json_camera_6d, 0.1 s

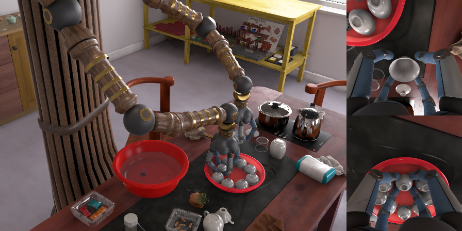R 215 230 1720, -2 85 52, 95 -14 27, 44, tips 0 -32 179, 32 0 179, 1 32 179, -32 0 179. L 304 104 1877, -2 85 52, -100 1 -5, 86, tips 0 52 179, 53 0 179, 0 -54 178, -53 0 179. Base. Camera 1108, 2 -85 -52
{"right": {"position": [0.215, 0.230, 1.720], "rotation": [-0.308, -0.500, 0.810, 0.951, -0.143, 0.273], "gripper": 0.044, "thumb": [0.000, -0.032, 0.179], "index": [0.032, 0.000, 0.179], "middle": [0.001, 0.032, 0.179], "ring": [-0.032, 0.000, 0.179]}, "left": {"position": [0.304, 0.104, 1.877], "rotation": [0.047, 0.521, -0.852, -0.999, 0.011, -0.048], "gripper": 0.086, "thumb": [0.000, 0.052, 0.179], "index": [0.053, 0.000, 0.179], "middle": [0.000, -0.054, 0.178], "ring": [-0.053, 0.000, 0.179]}, "base": [0.000, 0.000, 0.000]}

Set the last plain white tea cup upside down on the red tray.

{"right": {"position": [0.216, 0.229, 1.719], "rotation": [-0.315, -0.526, 0.790, 0.947, -0.122, 0.296], "gripper": 0.048, "thumb": [0.000, -0.033, 0.179], "index": [0.035, 0.000, 0.179], "middle": [0.001, 0.035, 0.179], "ring": [-0.035, 0.000, 0.179]}, "left": {"position": [0.304, 0.104, 1.877], "rotation": [0.050, 0.521, -0.852, -0.999, 0.013, -0.051], "gripper": 0.078, "thumb": [0.000, 0.047, 0.179], "index": [0.048, 0.000, 0.179], "middle": [0.000, -0.050, 0.178], "ring": [-0.048, 0.000, 0.179]}, "base": [0.000, 0.000, 0.000]}
